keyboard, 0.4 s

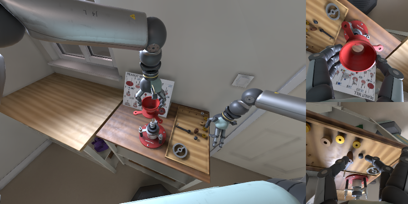R 363 603 336, -26 97 1, 3 1 -100, 40, tips 0 -30 145, 23 102 129, 0 28 147, -23 102 129. L -11 362 354, -1 100 1, -99 -1 -10, 85, tips 0 54 145, 23 -43 147, 0 -49 147, -23 -43 147. Base. Camera 699, 0 71 70, 100 0 0

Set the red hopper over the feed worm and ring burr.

L> d5 f70 s3 x15
